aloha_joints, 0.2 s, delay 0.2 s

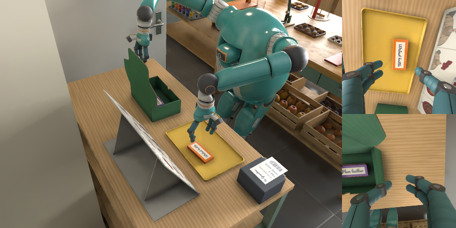R joints 119 63 -94 93 -75 79 -38, 541 -188 147, 12 -1 -99, 0 -100 1, 29, tips 0 -24 145, 12 22 147, -12 22 147. L joints 122 75 -115 82 -64 74 31, 541 367 105, 1 0 -100, 99 14 1, 69, tips 0 44 146, 12 -43 147, -12 -43 147. Torso joints 455. Base. Camera 1040 992 888, -38 -66 -65, -87 48 2
[2.127, 1.308, -2.007, 1.436, -1.124, 1.291, 0.538, 0.55, 0.000, 0.044, 0.146, 0.012, -0.043, 0.147, -0.012, -0.043, 0.147, 2.080, 1.105, -1.641, 1.624, -1.310, 1.378, -0.658, 0.23, 0.000, -0.024, 0.145, 0.012, 0.022, 0.147, -0.012, 0.022, 0.147, 0.455, 0.000, 0.000, 0.000]

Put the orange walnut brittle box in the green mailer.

[2.082, 1.305, -2.011, 1.437, -1.140, 1.245, 0.531, 0.55, 0.000, 0.043, 0.146, 0.012, -0.043, 0.147, -0.012, -0.043, 0.147, 2.080, 1.105, -1.641, 1.623, -1.310, 1.378, -0.658, 0.23, 0.000, -0.024, 0.145, 0.012, 0.023, 0.147, -0.012, 0.022, 0.146, 0.455, 0.000, 0.000, 0.000]
